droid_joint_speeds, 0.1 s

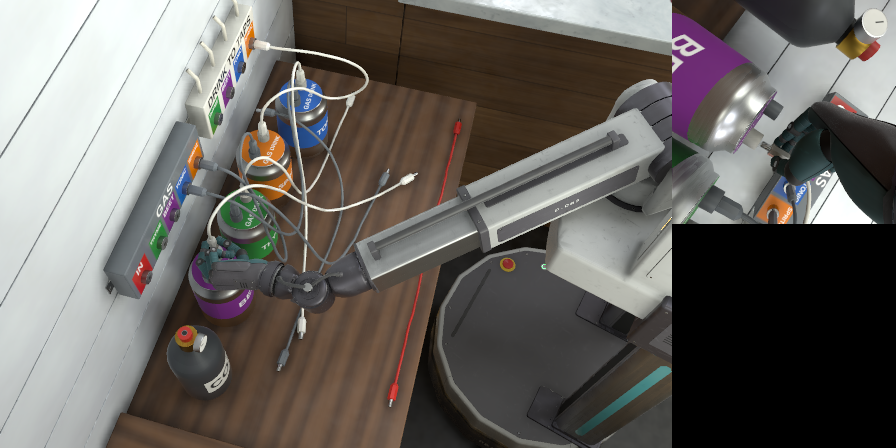R joints -52 74 180 -98 -43 20, 668 506 986, 87 -47 -13, 47 88 -2, 11, tips 15 33 122, 24 59 122, 7 59 123, -8 28 65, -17 31 56. Torso joints 709. Base. Camera 150 905 2155, 26 -42 -87, -85 -53 0

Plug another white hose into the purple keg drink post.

[0.00, -0.09, 0.006, -0.44, -0.09, 0.48, 1.00, 0.000, 0.000, 0.000, 0.000, 0.000, 0.000, 0.000, 0.000, 0.000, 0.000, 0.000, 0.000, 0.000, 0.000, 0.000, 0.000, 0.000, 0.000, 0.00]
